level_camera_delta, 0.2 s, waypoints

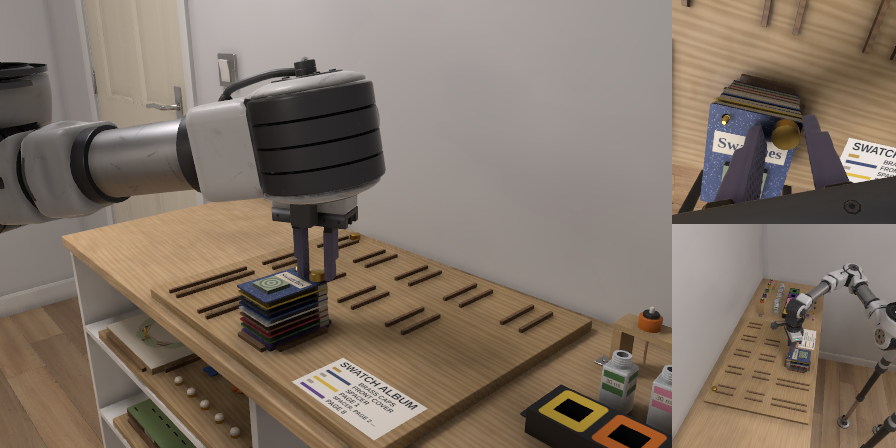R -35 340 810, 0 100 0, 92 0 -40, 31. Base. Camera 448, -1 32 95, 100 2 0

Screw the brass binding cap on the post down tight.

R500500499500384500500 B500500500
